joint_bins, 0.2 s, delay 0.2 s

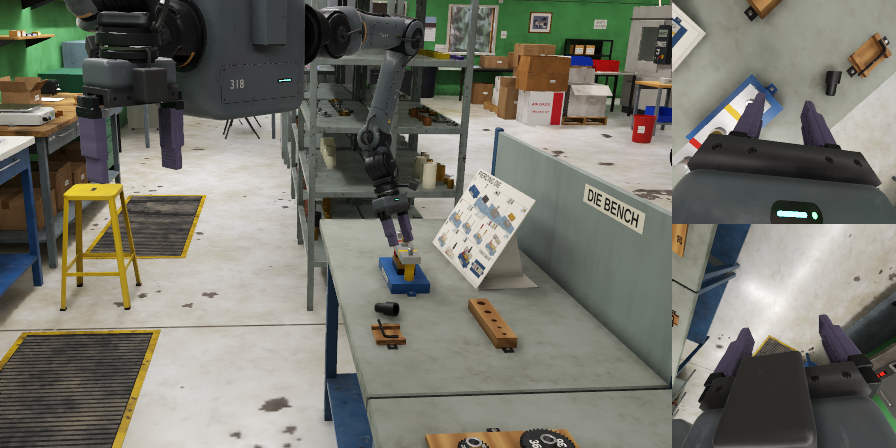R joints 2 127 -6 115 -70 32 118, 354 -497 561, 0 0 -100, 0 -100 0, 94. L joints 0 95 -99 110 34 -8 -107, 111 516 162, 42 -6 -91, -15 -99 0, 52. Torso joints 708. Base. Camera 1008 -969 730, -58 76 -29, 79 61 3

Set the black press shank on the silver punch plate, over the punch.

128 128 128 128 128 128 128 255 120 93 128 111 167 121 114 140 128 128 128 128
